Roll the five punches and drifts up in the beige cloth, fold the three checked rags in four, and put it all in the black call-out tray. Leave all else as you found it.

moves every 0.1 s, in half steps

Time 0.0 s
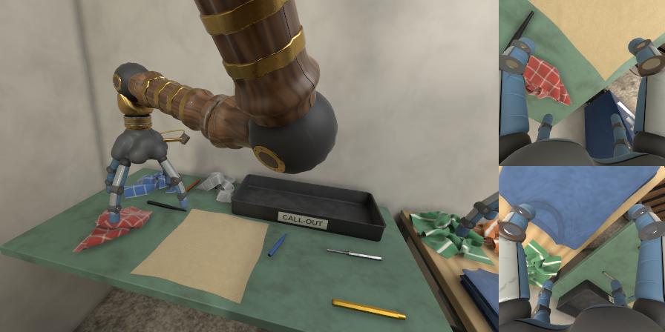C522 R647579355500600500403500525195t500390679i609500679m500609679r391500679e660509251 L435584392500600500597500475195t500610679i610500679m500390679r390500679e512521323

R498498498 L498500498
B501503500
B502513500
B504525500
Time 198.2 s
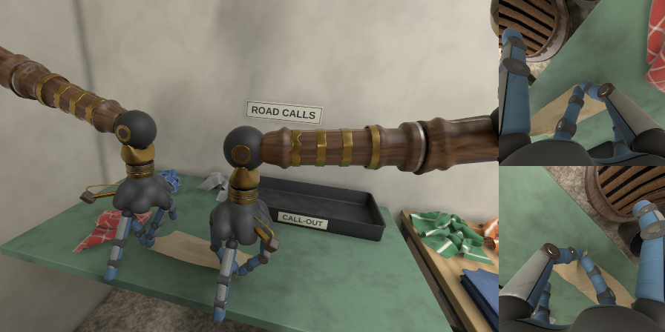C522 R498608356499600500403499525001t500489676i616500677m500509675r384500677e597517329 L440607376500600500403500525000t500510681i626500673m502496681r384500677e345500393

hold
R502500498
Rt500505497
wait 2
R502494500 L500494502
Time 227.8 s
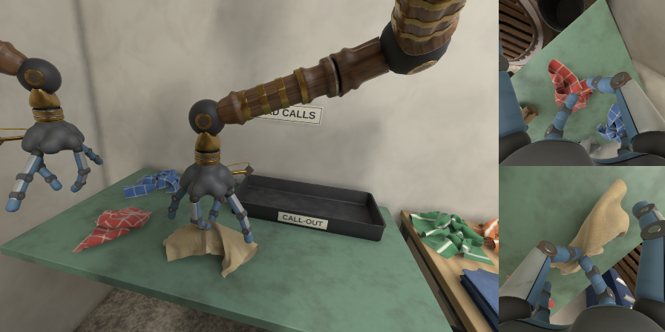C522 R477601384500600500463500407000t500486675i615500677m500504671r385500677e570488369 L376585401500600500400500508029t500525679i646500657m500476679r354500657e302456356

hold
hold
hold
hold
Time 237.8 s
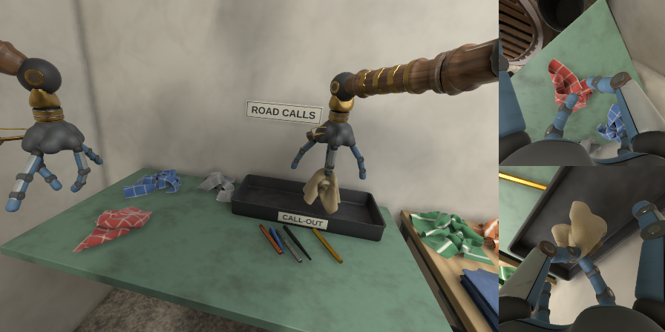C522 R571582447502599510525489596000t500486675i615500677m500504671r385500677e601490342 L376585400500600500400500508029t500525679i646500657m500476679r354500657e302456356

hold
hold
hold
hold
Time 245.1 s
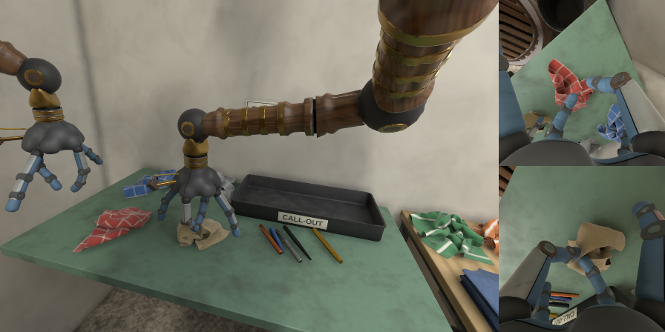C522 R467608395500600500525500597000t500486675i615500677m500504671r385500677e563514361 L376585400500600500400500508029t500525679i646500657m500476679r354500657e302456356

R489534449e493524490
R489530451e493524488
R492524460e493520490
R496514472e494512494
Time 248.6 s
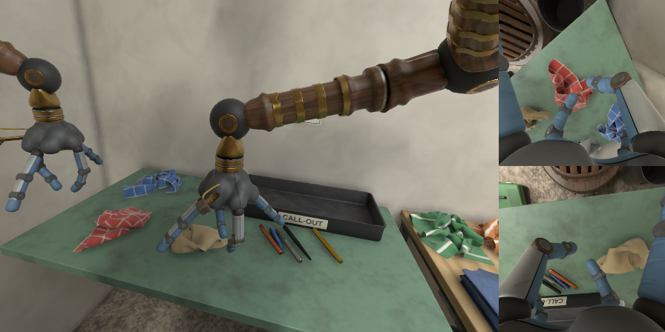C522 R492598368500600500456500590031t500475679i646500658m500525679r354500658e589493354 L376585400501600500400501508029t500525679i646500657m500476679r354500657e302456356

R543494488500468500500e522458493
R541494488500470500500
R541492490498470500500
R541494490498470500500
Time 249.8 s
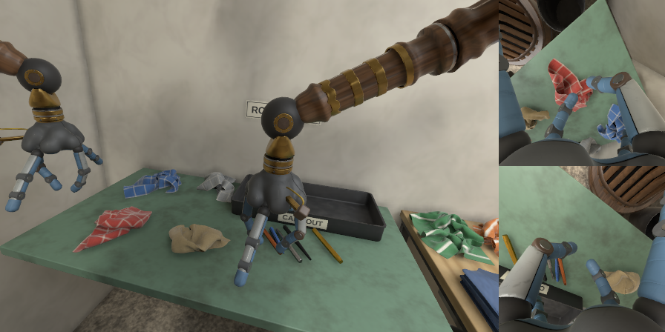C522 R516595364500600500410500543031t500475679i646500658m500525679r354500658e602469347 L376585400500600500400500508029t500525679i646500657m500476679r354500657e302456356

hold
hold
R496500504500506500500t500504500m500497500
R489502509500514500500t500504498i499500500m500495498
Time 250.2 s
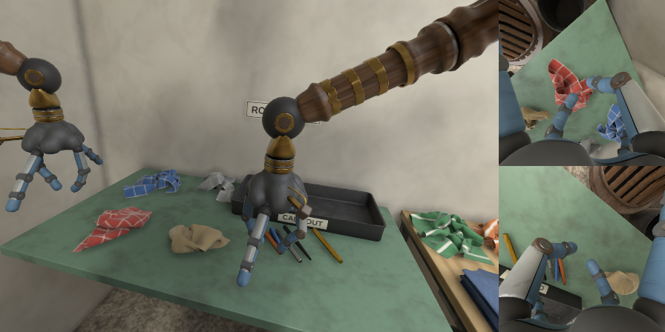C522 R516595364500600500410500543030t500475679i646500658m500525679r354500658e602469347 L376585400500600500400500508029t500525679i646500657m500476679r354500657e302456356

R483502515500522500500t500512494i495500504m500483491r503500503
R477504521500528500500t500502499i501500500m500498499r500500499
R475506523500532500500t500508496i498500502m500488494r502500502e483526515
R475504523502532500500t500513493i494500505m500482489r505500504
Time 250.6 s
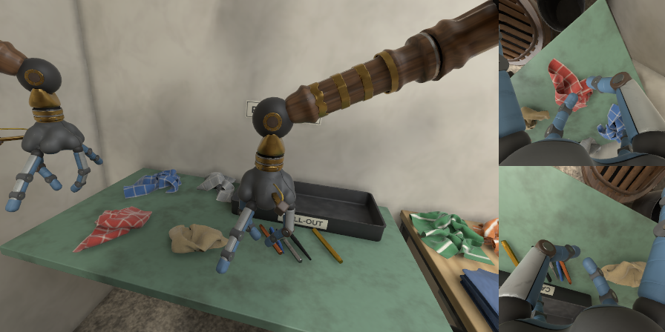C522 R511596369500600499420501561014t500483676i644500659m500516675r356500659e599475349 L376585400500600500400500508029t500525679i646500657m500476679r354500657e302456356

R477504523502530500500t500496503i502500499m500505504r498500499
R477504523500530500500t500497502i501500500m500503502r501500500
R479506521500532502500t500489506i505500496m500515509r496500496
R479506521502532500500
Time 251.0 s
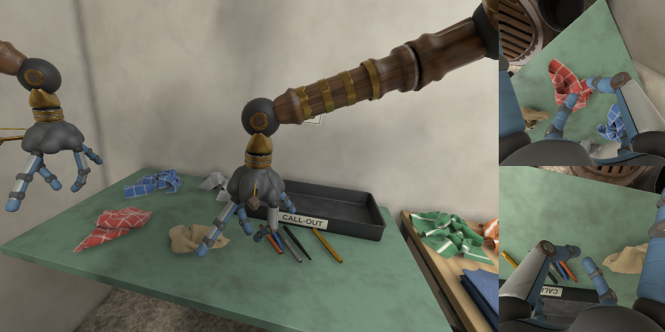C522 R505597375500600499437501578012t500483677i644500659m500514675r357500659e596482351 L376585400500600500400500508029t500525679i646500657m500476679r354500657e302456356

R481506519502530500500
R481506519500530500500e483524509
R481508519500532500500e483524509
R481506519502532500500e486526505
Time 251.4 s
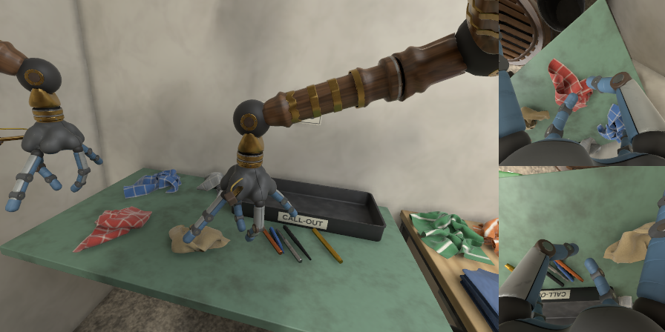C522 R501599379500600499458501591023t500479679i646500658m500521679r354500657e593488353 L376585400500600500400500508029t500525679i646500657m500476679r354500657e302456356

R483506517502530500500e486528503
R485506515502530500500e486526503
R485508515502532500500e486526503
R485508515500532500500
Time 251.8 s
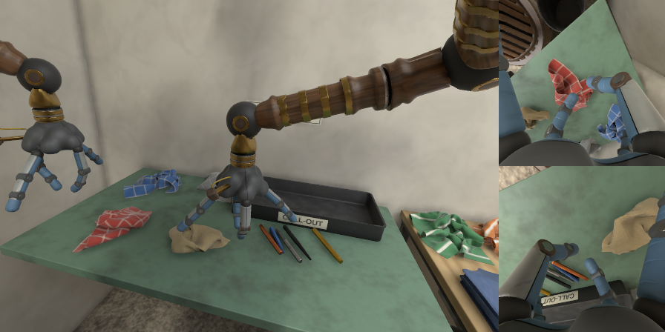C522 R497601384500600500481500598023t500479679i646500658m500521679r354500657e589493353 L376585400500600500400500508029t500525679i646500657m500476679r354500657e302456356

R483512519500530502500
R481514523502530502500
R481518525502530500500
R481520525500530500500e471528510
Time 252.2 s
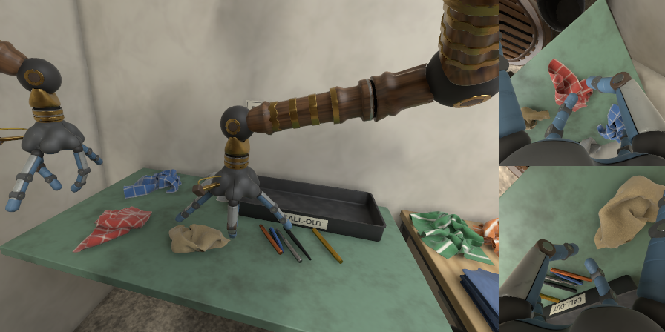C522 R493604388500600500502500600023t500479679i646500658m500521679r354500657e585500354 L376585400500600500400500508029t500525679i646500657m500476679r354500657e302456356

R481520525500532500500e471526510
R483522523502532500500
R485524519502530500500
R491524518502530500500
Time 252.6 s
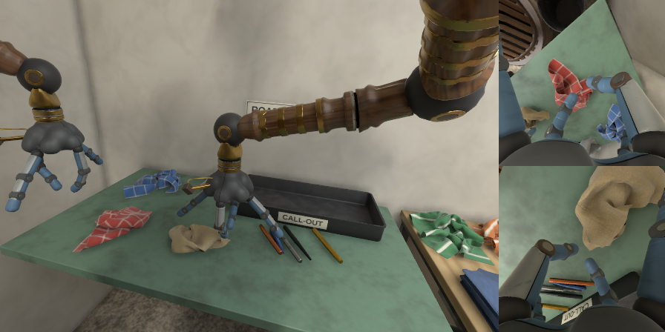C522 R489609395500600499529501596023t500479679i646500658m500521679r354500657e580507355 L376585401500600500400500508029t500525679i646500657m500476679r354500657e302456356

R493518512502524500500
R496512506502516500500
R498506502
hold
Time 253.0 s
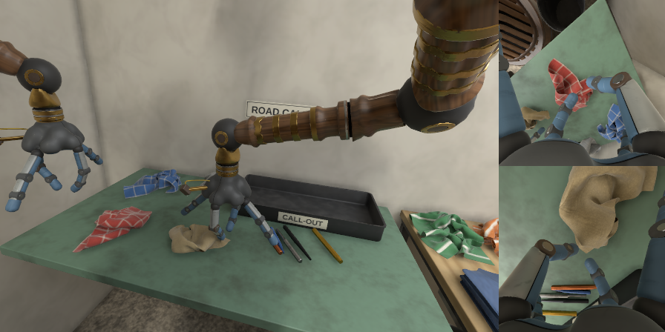C522 R487613397500600500542500591023t500479679i646500658m500521679r354500657e577511354 L376585400500600500400500508029t500525679i646500657m500476679r354500657e302456356

R502498498
hold
hold
hold
R500502498t500502499m500497498
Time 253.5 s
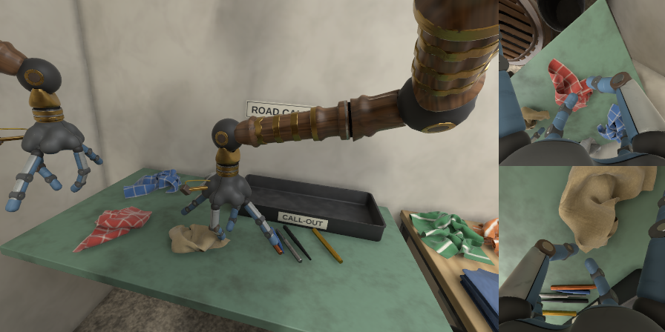C522 R487613397500600500541500591023t500479679i646500658m500521679r354500657e578511354 L376585400500600500400500508029t500525679i646500657m500476679r354500657e302456356

R500508498t500507496i498500502m500489494r503500503
R500516496t500502499i500500499m500496498r500500501e492504504
R498520494t500507496i498500502m500489494r504500504
R498520494t500512493i495500504m500482489r508500506
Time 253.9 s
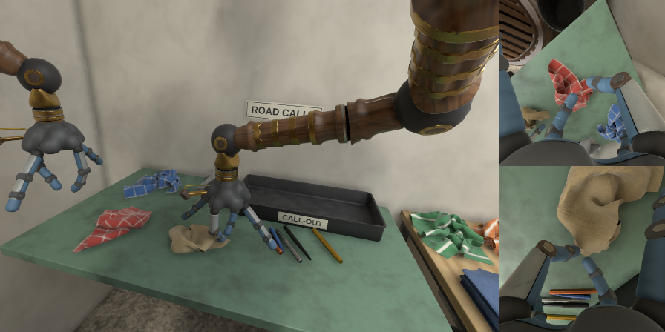C522 R487617397500600500541500591008t500485676i642500661m500512674r356500660e576512354 L376585400500600500400500508029t500525679i646500657m500476679r354500657e302456356

R498520496t500517490i493500506m500476485
R500516498t500512493i491500507m500484489r508500506
R500510498t500507496i492500506m500490494r508500506
Rt500490506i507500494m500515509r491500493
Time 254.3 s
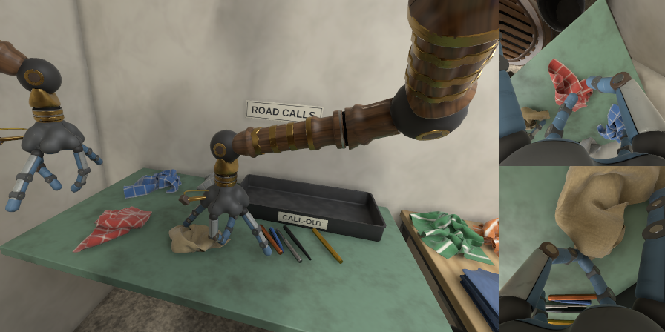C522 R486620396500600500541500591000t500490673i634500668m500504670r366500667e575514354 L376585400500600500400500508029t500525679i646500657m500476679r354500657e302456356

Ri509500493r489500491
Rt500493504i510500492
Rt500497502i506500495
hold
hold
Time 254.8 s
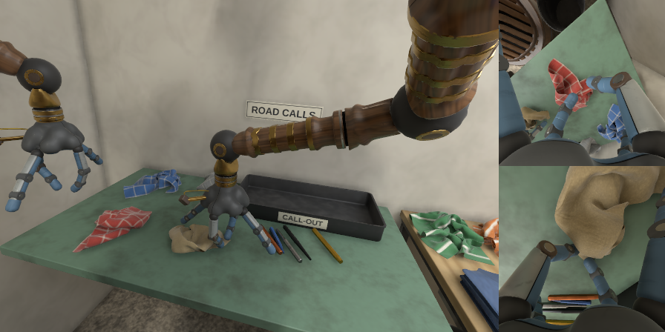C522 R487620396500600500541500591018t500481679i644500659m500519679r355500658e575514354 L376585400500600500400500508029t500525679i646500657m500476679r354500657e302456356

R502500498
hold
R502502496
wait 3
R500500498
R500502498t500503499i499500500m500495498r502500502
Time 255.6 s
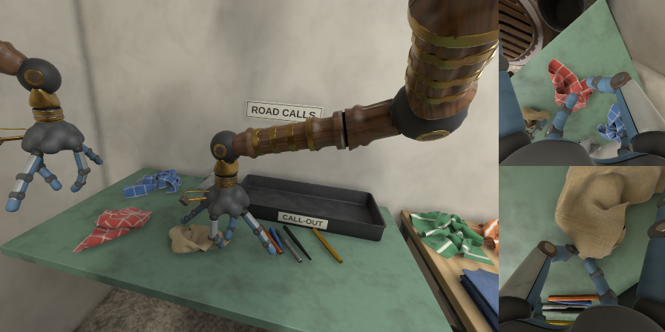C522 R487620396500600500541500591018t500481679i645500658m500519679r354500657e575515353 L376585400500600500400500508029t500525679i646500657m500476679r354500657e302456356

Rt500506497i496500504m500491495r506500505
R502502498i491500507r508500506
R502502498i491500507m500494497r508500506
Ri492500506r508500506
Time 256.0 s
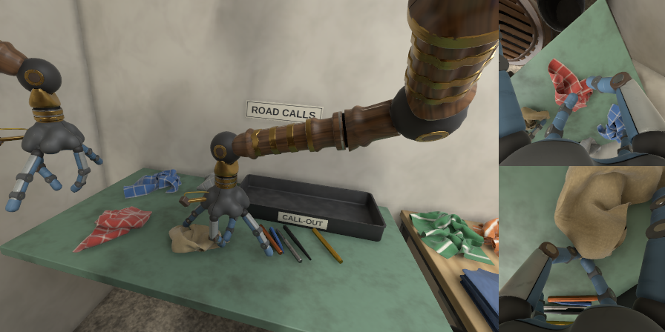C522 R487621396500600500541500591003t500487676i636500666m500510674r362500664e575515353 L376585401500600500400500508029t500525679i646500657m500476679r354500657e302456356

R500500498i492500506m500499500r508500505
R500502498i492500505r508500505
R500504498i495500503r508500505
R502504498r507500504
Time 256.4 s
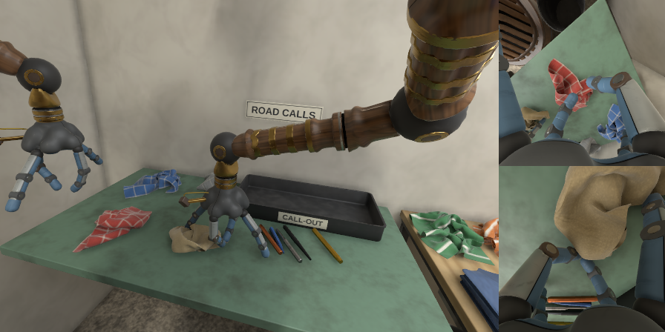C522 R486621396500600500541500591002t500488675i627500672m500510674r372500670e575515353 L376585400500600500400500508029t500525679i646500657m500476679r354500657e302456356

Ri496500502r507500504
R502504498i495500503r507500504
Ri495500503
Ri496500502r505500503
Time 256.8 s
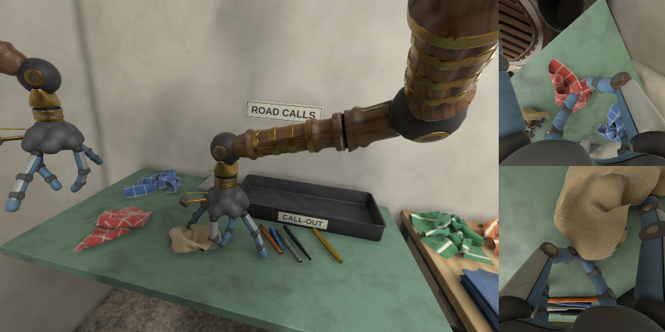C522 R486621396500600500541500591001t500489675i623500674m500510674r379500674e575515353 L376585400500600500400500508029t500525679i646500657m500476679r354500657e302456356

Rr505500503
Rr505500503
Ri498500501
Ri497500501
hold
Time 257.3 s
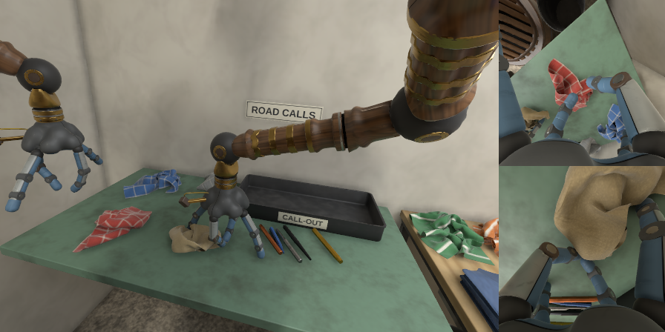C522 R486621396500600500541500591001t500489675i618500676m500510674r384500677e575515353 L376585400500600500400500508029t500525679i646500657m500476679r354500657e302456356

hold
Ri497500501
hold
hold
Rt500500501i500499500m500498499
Rt500502499i501500500m500495497
Rt500503499m500494497
Ri499500500
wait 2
R502492498m500494497
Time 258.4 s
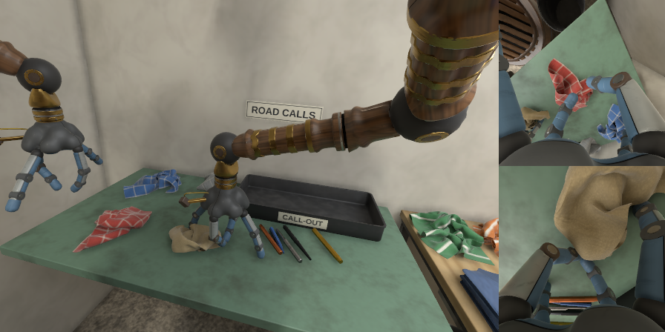C522 R487621396500600500541500591000t500490675i615500677m500509674r384500677e575515353 L376585400500600500400500508029t500525679i646500657m500476679r354500657e302456356

R500486498
R500474496t500503499
R498462494
R498458496m500494496
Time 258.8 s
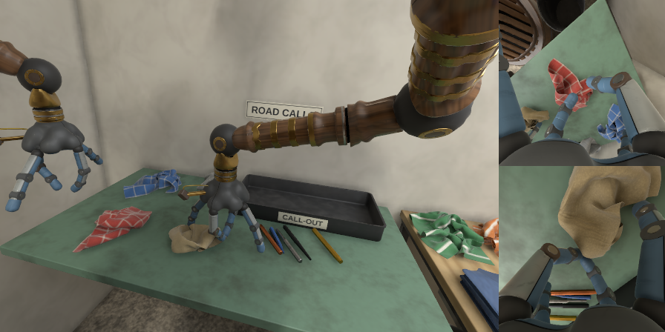C522 R486615396500600500541500591000t500490675i615500677m500509675r384500677e576513353 L376585401500600500400500508029t500525679i646500657m500476679r354500657e302456356

R498458496t500504498m500493496e503480510
R494458496e501478512
R492460494e499482512
R490462493e497484512
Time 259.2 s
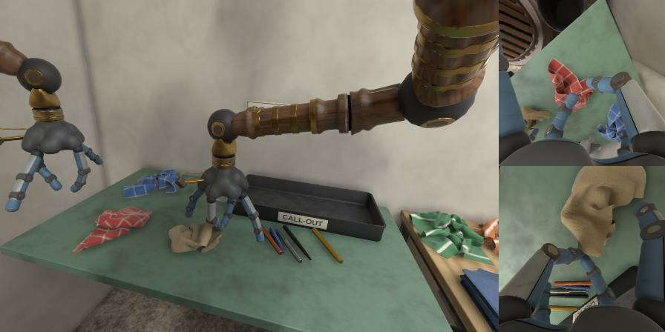C522 R485607395500600500541500591000t500490675i615500677m500509675r384500677e578509355 L376585400500600500400500508029t500525679i646500657m500476679r354500657e302456356

R488462491
R486460491
R486462491
R484464491
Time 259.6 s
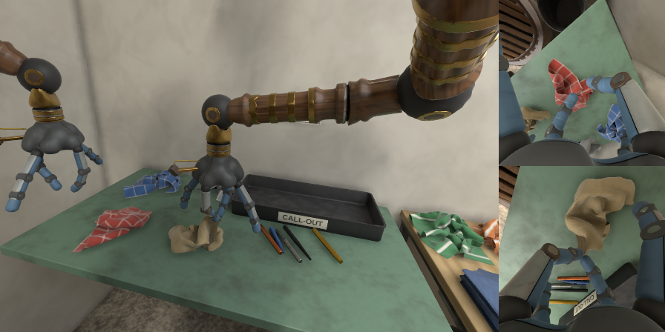C522 R482599394500600500541500591000t500490675i615500677m500509675r384500677e577506357 L376585400500600500400500508029t500525679i646500657m500476679r354500657e302456356

R484462493e491484514
R484462491e491482516
R486464491e491486514
R488472493e493490510
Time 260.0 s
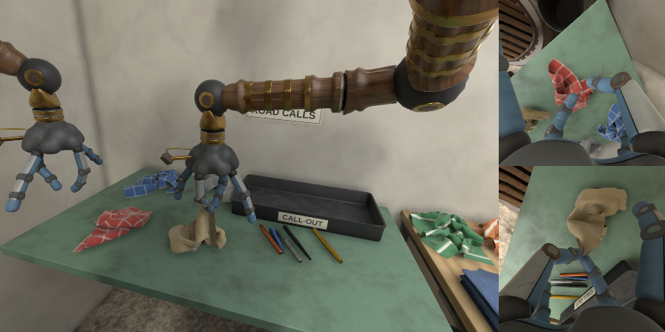C522 R478590393500600500541500591000t500490675i615500677m500509675r384500677e576503360 L376585400500600500400500508029t500525679i646500657m500476679r354500657e302456356

R492480496
R498490496
hold
hold
hold
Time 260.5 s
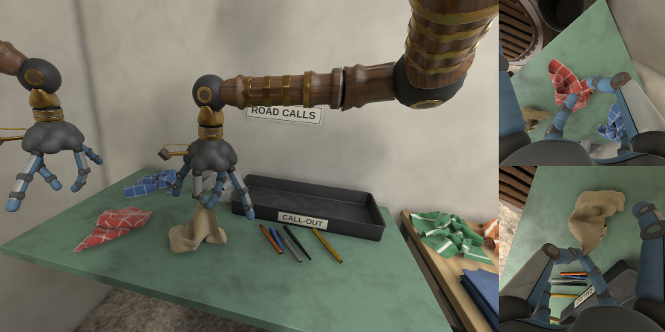C522 R477588392500600500541500591000t500490675i615500677m500509675r384500677e575502361 L376585400500600500400500508029t500525679i646500657m500476679r354500657e302456356

hold
hold
R494486498500498502500
R488470497502496504500
R480452497502492506500
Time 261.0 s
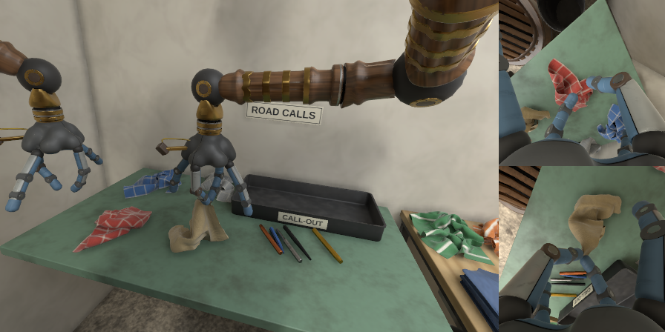C522 R475584392498600501539500592000t500490675i615500677m500509675r384500677e575501361 L376585401500600500400500508029t500525679i646500657m500476679r354500657e302456356

R474440495504488508500e495474514
R472434496504486508500e495470516
R474432497504486508500e495472514
R474432497504488508500e497474512
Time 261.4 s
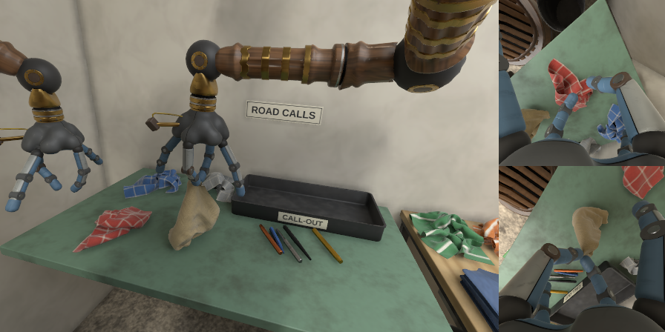C522 R469569392492600503530500595000t500490675i615500677m500509675r384500677e575495364 L376585400500600500400500508029t500525679i646500657m500476679r354500657e302456356

R474432495504488508500e497474512
R476432495501486510500e495476510
R476430497503486510500e498476508
R478430495503486510500e498476508
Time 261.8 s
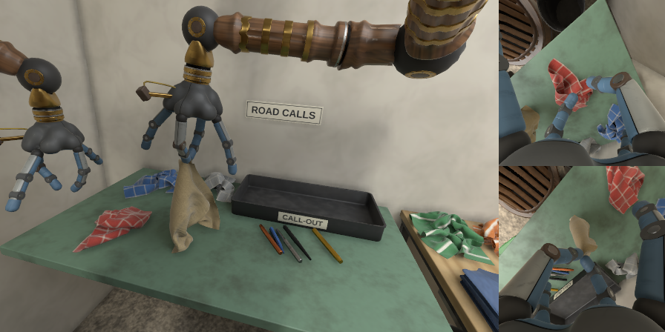C522 R463554392485599504520499598000t500490675i615500677m500509675r384500677e575489366 L376585401500600500400500508029t500525679i646500657m500476679r354500657e302456356

R478432493505486512500e504478504
R480432493507488514500
R482430493509488517500
R482430493509486517500
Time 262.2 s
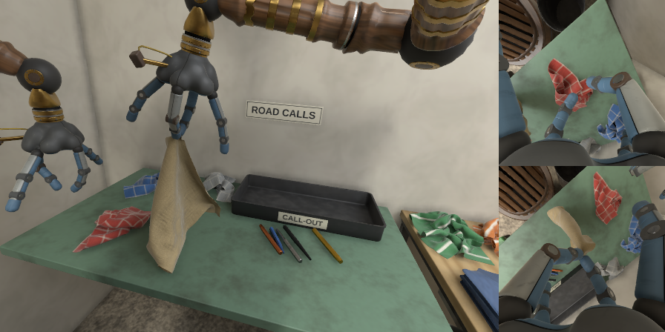C522 R458541391475597507511495599000t500490675i615500677m500509675r384500677e577485365 L376585400500600500400500508029t500525679i646500657m500476679r354500657e302456356

R482430493509486517500e512488495
R482430493509488519500e514488493
R482430495509488519500
R484430493509486517500
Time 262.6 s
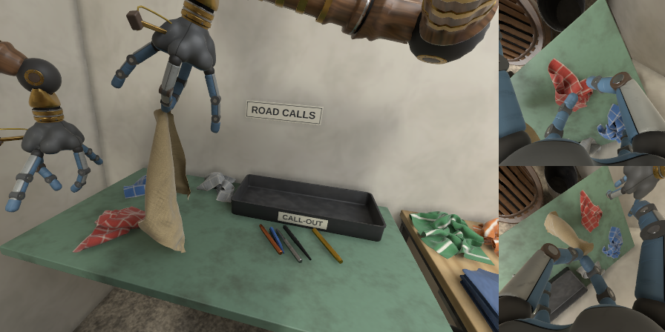C522 R453523390460591511501488599000t500490675i615500677m500509675r384500677e580483364 L376585400500600500400500508029t500525679i646500657m500476679r354500657e302456356

R486434493509486517500
R490448491507490514500
R494464494505494510500e508498494
R498480496
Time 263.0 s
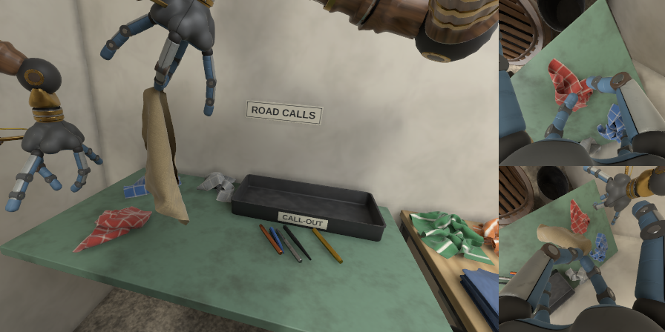C522 R450513389452587513496483598000t500490675i615500677m500509675r384500677e582482363 L376585400500600500400500508029t500525679i646500657m500476679r354500657e302456356

R500494498500498502500
hold
hold
R502498496
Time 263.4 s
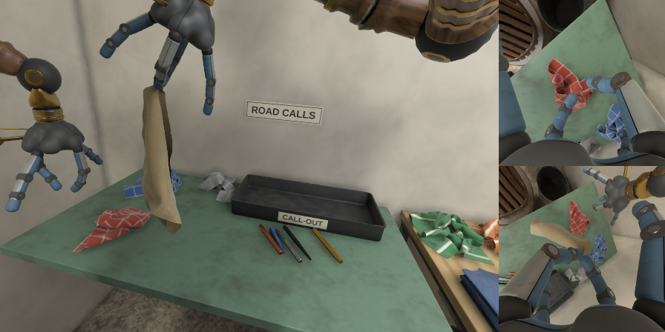C522 R450513390451587512495483599000t500490675i615500677m500509675r384500677e582482363 L376585401500600500400500508029t500525679i646500657m500476679r354500657e302456356

hold
hold
R502498494
hold
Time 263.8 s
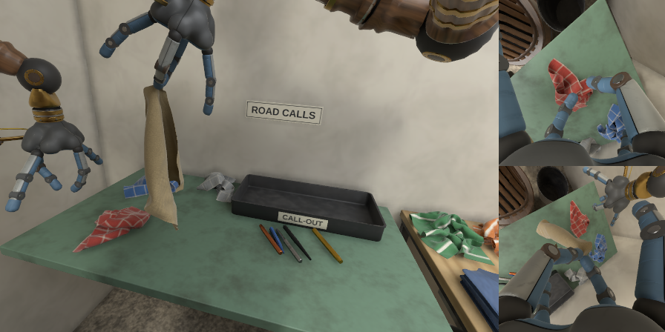C522 R450513389451587512495484599000t500490675i615500677m500509675r384500677e583482363 L376585400500600500400500508029t500525679i646500657m500476679r354500657e302456356

hold
hold
hold
hold
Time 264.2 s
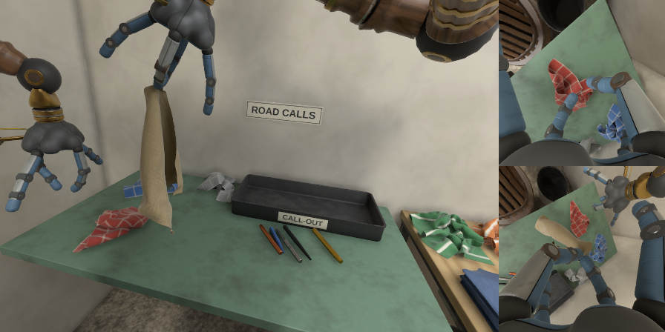C522 R450513389451587512495483599000t500490675i615500677m500509675r384500677e583482363 L376585400500600500400500508029t500525679i646500657m500476679r354500657e302456356

hold
hold
hold
hold
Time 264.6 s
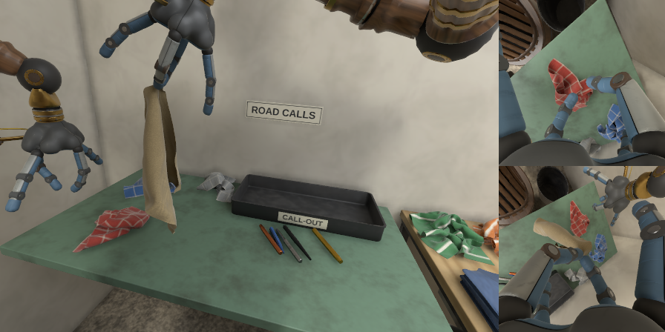C522 R450513389451587512495484599000t500490675i615500677m500509675r384500677e583482363 L376585400500600500400500508029t500525679i646500657m500476679r354500657e302456356

hold
hold
hold
hold
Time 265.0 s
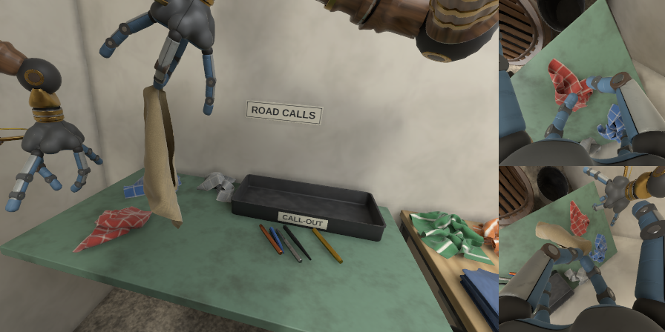C522 R450513389451587512495484599000t500490675i615500677m500509675r384500677e583482363 L376585400500600500400500508029t500525679i646500657m500476679r354500657e302456356

hold
hold
hold
hold
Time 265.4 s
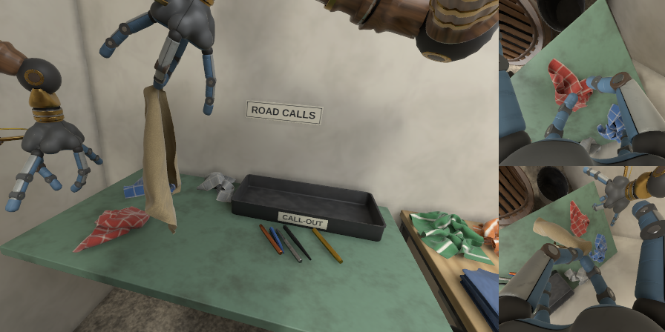C522 R450513389451587512495484599000t500490675i615500677m500509675r384500677e583482363 L376585400500600500400500508029t500525679i646500657m500476679r354500657e302456356

hold
hold
hold
hold
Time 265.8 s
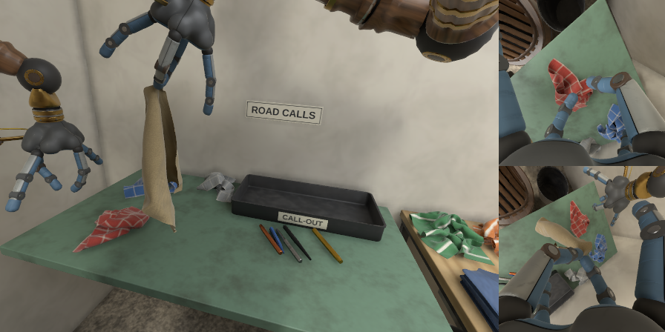C522 R450513389451587512495484599000t500490675i615500677m500509675r384500677e583482363 L376585400500600500400500508029t500525679i646500657m500476679r354500657e302456356

hold
hold
hold
hold
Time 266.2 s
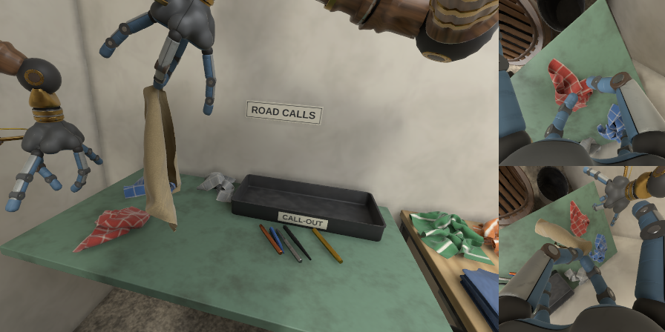C522 R450513389451587512495484599000t500490675i615500677m500509675r384500677e583482363 L376585400500600500400500508029t500525679i646500657m500476679r354500657e302456356

hold
hold
hold
hold
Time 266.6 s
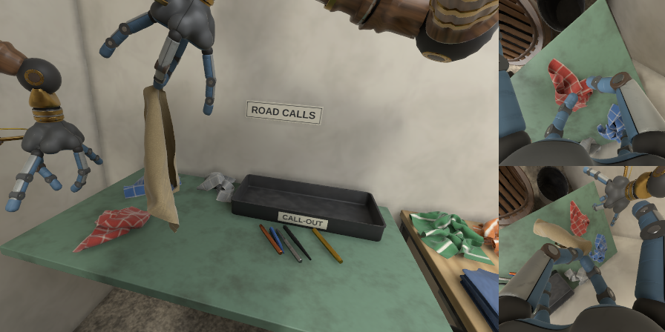C522 R450513389451587512495484599000t500490675i615500677m500509675r384500677e583482363 L376585400500600500400500508029t500525679i646500657m500476679r354500657e302456356

hold
hold
hold
hold
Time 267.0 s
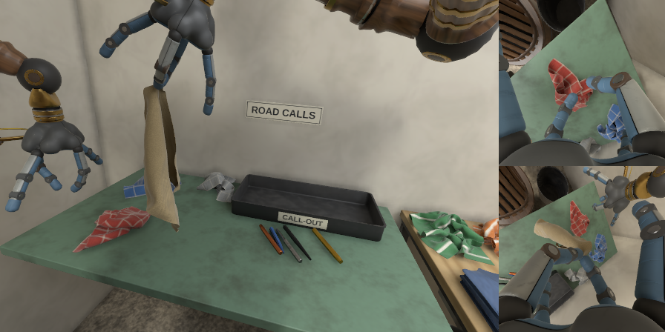C522 R450513389451587512495484599000t500490675i615500677m500509675r384500677e583482363 L376585400500600500400500508029t500525679i646500657m500476679r354500657e302456356

hold
hold
hold
hold
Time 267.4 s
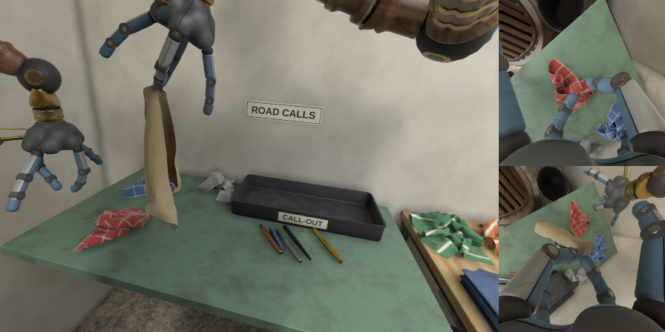C522 R450513389451587512495484599000t500490675i615500677m500509675r384500677e583482363 L376585400500600500400500508029t500525679i646500657m500476679r354500657e302456356

hold
hold
hold
hold
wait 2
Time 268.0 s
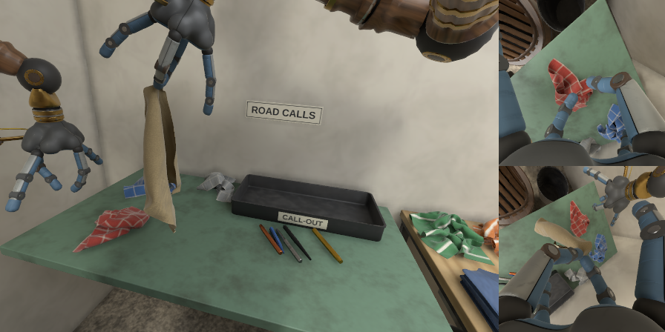C522 R450513389451587512495484599000t500490675i615500677m500509675r384500677e583482363 L376585400500600500400500508029t500525679i646500657m500476679r354500657e302456356

hold
hold
hold
hold
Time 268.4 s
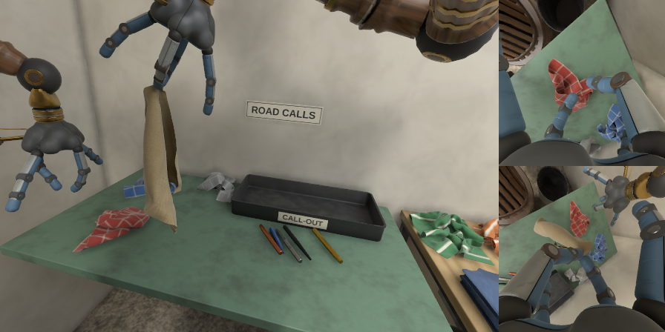C522 R450513389451587512495484599000t500490675i615500677m500509675r384500677e583482363 L376585400500600500400500508029t500525679i646500657m500476679r354500657e302456356

hold
hold
hold
hold
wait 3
